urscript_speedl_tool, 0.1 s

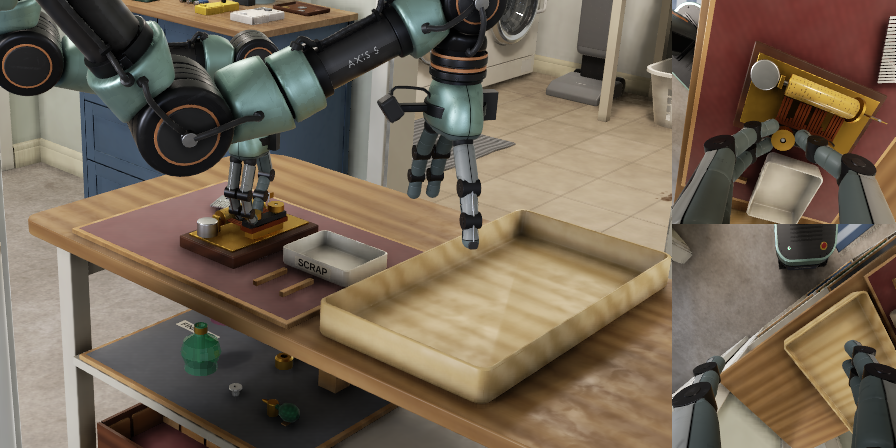R 138 436 1148, 0 100 0, -26 -1 97, 126, tips 0 -75 146, 12 74 147, -12 74 147. L -104 615 1586, 0 100 0, 39 0 92, 20, tips 0 21 145, 12 -14 147, -12 -19 147. Base. Camera 693, 1 37 93, 100 -4 0

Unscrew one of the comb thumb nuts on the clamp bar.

speedl(in_tool([0.000, 0.000, 0.000, 0.00, 0.00, 0.00]), a=5) # right
rq_move(0) # right
set_thumb([0.000, 0.000, 0.000]) # right
set_index([0.000, 0.000, 0.000]) # right
set_middle([0.000, 0.000, 0.000]) # right
speedl(in_tool([0.005, 0.000, -0.004, 0.02, 0.02, -2.10]), a=5) # left
rq_move(252) # left
set_thumb([0.000, -0.044, -0.021]) # left
set_index([0.000, 0.032, -0.015]) # left
set_middle([0.000, 0.038, -0.016]) # left
set_base([0.000, 0.000, 0.00])
